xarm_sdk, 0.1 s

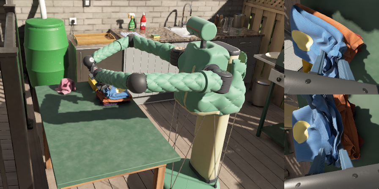R 601 -460 914, -41 37 -83, 90 0 -44, 30. L 601 -343 914, -41 -38 -83, 90 0 -44, 30. Base. Camera 1232 1521 1856, -40 -81 -44, -91 41 7
right.set_servo_cartesian([600.5, -460.5, 914.2, -152.1, -19.4, 79.8])
right.set_gripper_position(236)
left.set_servo_cartesian([601.3, -342.8, 914.1, -152.0, 20.1, 100.2])
left.set_gripper_position(229)
base.move(0.0, 0.0, 0.0)

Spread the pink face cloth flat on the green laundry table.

right.set_servo_cartesian([616.5, -460.8, 917.5, -153.5, -20.1, 80.3])
left.set_servo_cartesian([616.4, -344.4, 917.7, -154.1, 19.9, 99.4])
